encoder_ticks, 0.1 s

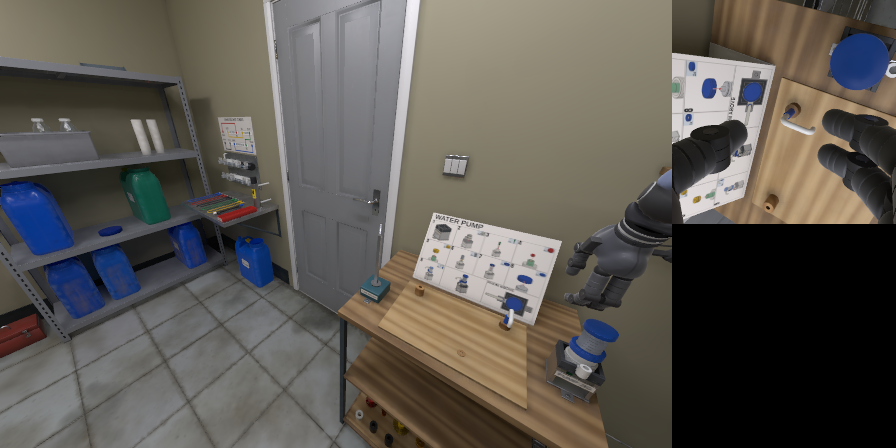R joints 132 32 -123 109 -58 10 -27, 826 -128 279, 37 10 -92, -90 -20 -39, 58, tips 0 -41 177, 15 39 178, -15 39 178. Torso joints 571. Base. Camera 127 53 640, 70 57 -42, 63 -78 0
3545,2414,652,3289,1384,2160,1743,58,0,-41,177,15,39,178,-15,39,178,571,0,0,2048

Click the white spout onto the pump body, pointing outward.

3526,2399,626,3321,1460,2060,1531,58,0,-41,177,15,40,178,-15,40,178,571,0,0,2048
